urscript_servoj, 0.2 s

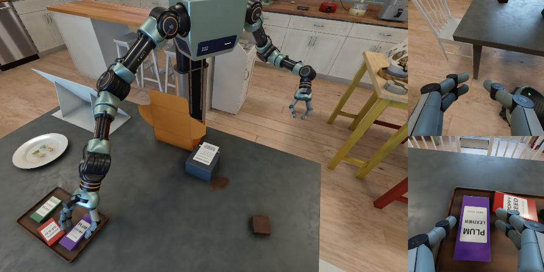R joints 0 54 56 23 -39 136, 427 -800 788, 33 -59 -73, -81 -58 10, 68, tips 0 -44 145, 12 42 147, -12 42 147. L joints -6 41 101 74 -60 39, 500 301 846, 46 -54 -71, -77 -64 -1, 25, tips 0 21 145, 12 -20 147, -12 -20 147. Torso joints 713. Base. Camera 861 -608 1469, -58 43 -69, 58 82 3
servoj([0.0045, 0.9486, 0.9850, 0.4084, -0.6785, 2.3705]) # right
rq_move(117) # right
set_thumb([0.000, -0.044, 0.145]) # right
set_index([0.012, 0.042, 0.147]) # right
set_middle([-0.012, 0.042, 0.147]) # right
servoj([-0.1041, 0.7234, 1.7703, 1.2985, -1.0542, 0.6828]) # left
rq_move(205) # left
set_thumb([0.000, 0.021, 0.145]) # left
set_index([0.012, -0.020, 0.147]) # left
set_middle([-0.012, -0.020, 0.147]) # left
set_torso([0.713])
set_base([0.000, 0.000, 0.0000])

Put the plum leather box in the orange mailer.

servoj([0.0282, 0.9285, 0.9500, 0.3946, -0.6617, 2.3530]) # right
rq_move(116) # right
set_thumb([0.000, -0.043, 0.145]) # right
servoj([-0.1026, 0.7211, 1.7705, 1.2952, -1.0567, 0.6841]) # left
rq_move(206) # left
set_thumb([0.000, 0.022, 0.145]) # left
